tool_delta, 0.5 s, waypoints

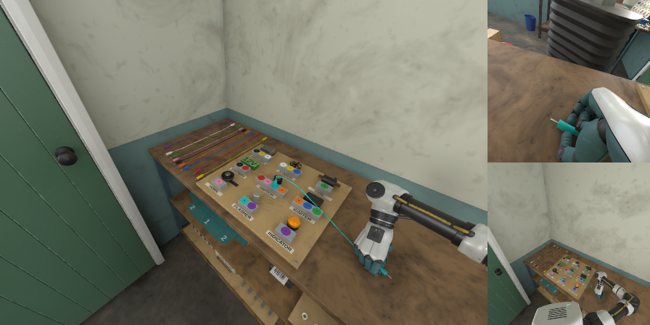R 401 576 234, 23 93 -29, -79 1 -62, 5, tips 18 30 106, 19 55 108, 7 44 74, -10 40 66, -22 39 59. Base. Head -16 34. Camera 560, 1 61 79, 100 -1 0

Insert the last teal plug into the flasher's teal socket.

R503498495500500500495t502516494i503487493m500500495r500500495l501500496 B500500500
